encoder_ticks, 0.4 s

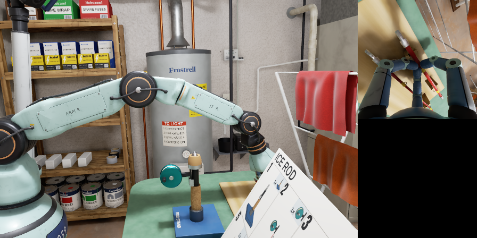R joints -3 61 51 -5 40 70, 768 28 916, 40 -3 -92, 40 -89 20, 3, tips 0 -7 132, 13 8 132, -6 3 132. Torso joints 305. Base. Camera 374 -742 1319, 11 98 -19, 99 -11 -4
2014,2737,2626,1994,2498,2841,3,0,-7,132,13,8,132,-6,3,132,305,0,0,2048

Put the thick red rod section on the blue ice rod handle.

2013,2707,2616,1993,2542,2840,0,0,0,127,3,2,126,3,-2,125,305,0,0,2048
